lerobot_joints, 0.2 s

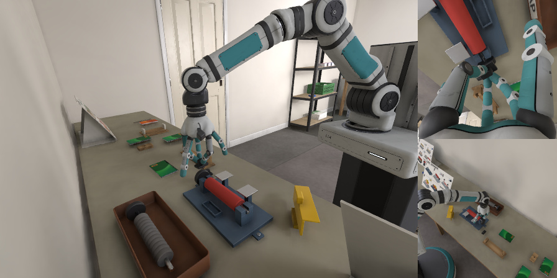R joints 4 38 79 0 63 56, 685 -47 128, 0 0 -100, 49 -87 0, 8, tips 0 -14 145, 95 -31 143, 6 10 146, -6 10 146, -90 -29 145. Torso joints 606. Base. Camera 794 523 421, -23 -90 -36, -96 26 -6
{"j1.pos": 4.4, "j2.pos": 37.6, "j3.pos": 79.2, "j4.pos": 0.2, "j5.pos": 63.1, "j6.pos": 56.2, "grip.pos": 5, "thumb_x.pos": 0.0, "thumb_y.pos": -13.5, "thumb_z.pos": 145.5, "index_x.pos": 94.7, "index_y.pos": -31.0, "index_z.pos": 143.0, "middle_x.pos": 6.0, "middle_y.pos": 9.6, "middle_z.pos": 145.6, "ring_x.pos": -6.0, "ring_y.pos": 9.6, "ring_z.pos": 145.8, "little_x.pos": -89.6, "little_y.pos": -29.1, "little_z.pos": 144.7, "t1.pos": 606.3, "forward.pos": 0.0, "left.pos": 0.0, "turn_left.pos": 0.0}

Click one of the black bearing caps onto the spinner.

{"j1.pos": 3.4, "j2.pos": 36.9, "j3.pos": 82.9, "j4.pos": 0.1, "j5.pos": 60.2, "j6.pos": 64.1, "grip.pos": 13, "thumb_x.pos": 0.0, "thumb_y.pos": 19.0, "thumb_z.pos": 118.4, "index_x.pos": 94.9, "index_y.pos": -31.3, "index_z.pos": 142.8, "middle_x.pos": -9.0, "middle_y.pos": -15.4, "middle_z.pos": 123.6, "ring_x.pos": 9.1, "ring_y.pos": -16.3, "ring_z.pos": 122.8, "little_x.pos": -89.3, "little_y.pos": -29.0, "little_z.pos": 144.8, "t1.pos": 606.3, "forward.pos": -0.1, "left.pos": 0.1, "turn_left.pos": 0.0}
